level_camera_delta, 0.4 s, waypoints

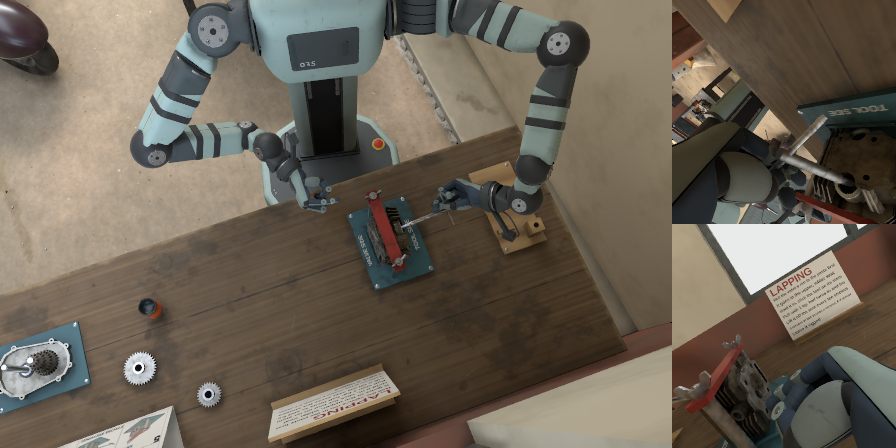R -29 1234 456, 97 17 -16, -16 1 -99, 0, tips 17 37 67, 15 40 104, 5 37 62, -8 34 55. L 191 1196 421, -91 29 -29, 8 -57 -82, 0, tips 12 -51 97, 19 -36 103, 4 -25 95, -9 -37 47. Base. Camera 1335, -2 95 31, 100 2 0

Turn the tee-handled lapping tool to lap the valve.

R502500500500500500500t500500500i500499500m500500500r500500500 L504498502514494504500t507479484i496515491m499502498r500501500 B500500500
